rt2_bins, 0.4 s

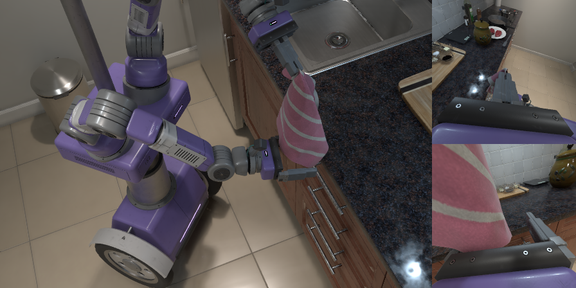R 644 -70 996, 84 53 -14, 53 -85 0, 92. L 599 -36 1263, 71 -49 -50, -56 -83 0, 2. Camera 893 -851 2148, -33 51 -79, 90 42 -11

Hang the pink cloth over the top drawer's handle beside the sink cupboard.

0 128 128 128 126 127 128 114 128 128 128 128 128 128 242
